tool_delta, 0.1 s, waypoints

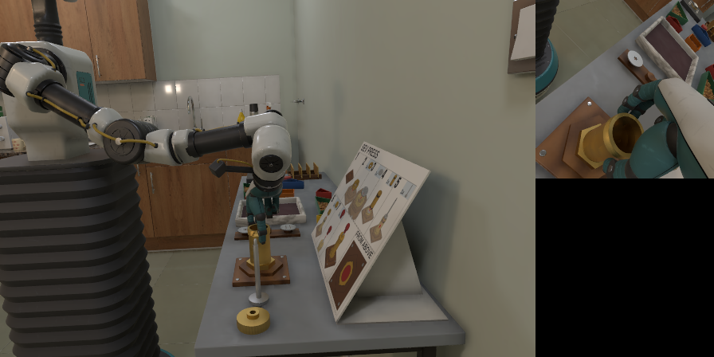R -35 285 764, 0 100 0, -22 0 98, 52, tips 15 13 125, 24 80 125, 6 80 125, -10 41 66, -21 39 60. Base. Camera 383, -1 21 98, 100 5 0

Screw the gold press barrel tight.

R500500500500500501490t500510500i500495500m500495500r500500498l500500500 B500500500
